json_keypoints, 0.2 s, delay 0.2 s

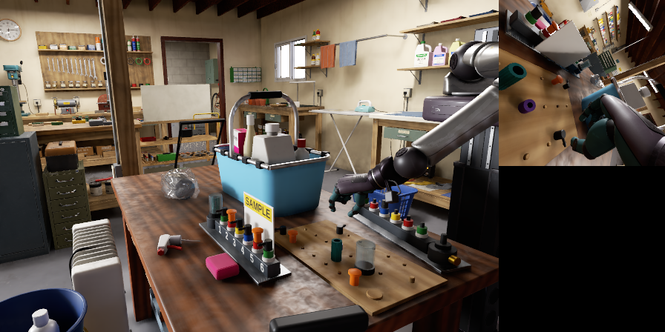R 522 -43 86, -13 -45 -89, 70 -67 24, 20, tips 15 22 125, 16 71 126, 6 43 74, -10 40 66, -22 39 59. Base. Camera 1165 652 435, -44 -87 -22, -89 45 -3
{"arm": {"points": [536.8, 10.8, 192.8, 507.7, -29.3, 81.7, 535.5, -56.0, 91.2], "thumb": [15.1, 22.4, 124.5], "index": [15.6, 71.0, 125.9], "middle": [5.8, 43.1, 73.7], "ring": [-9.6, 40.2, 66.3], "little": [-21.6, 39.1, 59.5]}, "base": [0.0, 0.0, 0.000]}

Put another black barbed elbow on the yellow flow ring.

{"arm": {"points": [529.7, -17.2, 202.0, 511.5, -32.0, 82.7, 529.3, -65.8, 90.6], "thumb": [15.3, 22.4, 123.9], "index": [15.4, 70.5, 125.9], "middle": [6.2, 43.3, 73.9], "ring": [-9.7, 40.6, 65.6], "little": [-20.8, 39.1, 59.2]}, "base": [-0.1, 0.0, 0.000]}
